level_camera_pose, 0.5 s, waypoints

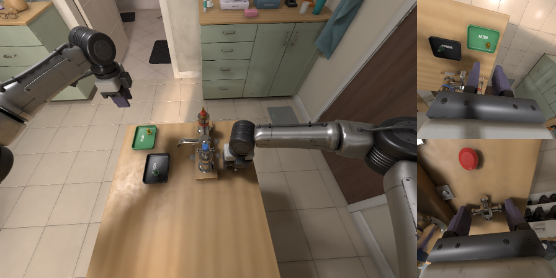R 101 565 269, 0 100 0, 100 0 6, 68. L -280 377 409, 0 100 0, -7 0 100, 26. Base. Camera 586, 0 83 56, 100 0 0
R525641317500600500600500506068 L430594352500600500493500600026 B500500500

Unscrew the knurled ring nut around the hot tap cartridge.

R524609320500600500600500499056
